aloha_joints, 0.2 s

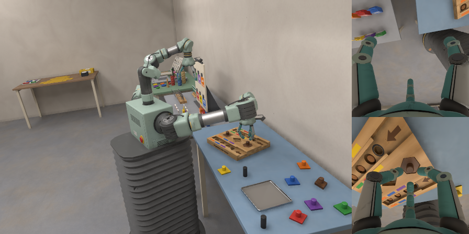R joints 105 39 -109 92 -108 95 0, 539 -232 918, 0 0 -100, -93 -37 0, 35, tips 0 -26 146, 22 13 146, -22 13 146. L joints 141 36 -122 69 -103 133 -113, 503 317 1215, 0 0 -100, 0 -100 0, 142, tips 0 82 147, 71 -41 147, -71 -41 147. Torso joints 309. Base. Camera -462 -1268 1648, 42 83 -37, 86 -49 -11
[2.453, 0.630, -2.133, 1.201, -1.805, 2.330, -1.975, 1.00, 0.000, 0.082, 0.147, 0.071, -0.041, 0.147, -0.071, -0.041, 0.147, 1.828, 0.679, -1.909, 1.606, -1.883, 1.664, 0.000, 0.25, 0.000, -0.026, 0.146, 0.022, 0.013, 0.146, -0.022, 0.013, 0.146, 0.309, 0.000, 0.000, 0.000]

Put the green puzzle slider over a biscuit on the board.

[2.456, 0.630, -2.131, 1.207, -1.805, 2.330, -1.970, 1.00, 0.000, 0.082, 0.147, 0.071, -0.041, 0.147, -0.071, -0.041, 0.147, 1.829, 0.684, -1.909, 1.612, -1.884, 1.663, 0.001, 0.25, 0.000, -0.026, 0.146, 0.022, 0.013, 0.146, -0.022, 0.012, 0.146, 0.309, -0.002, -0.006, 0.017]
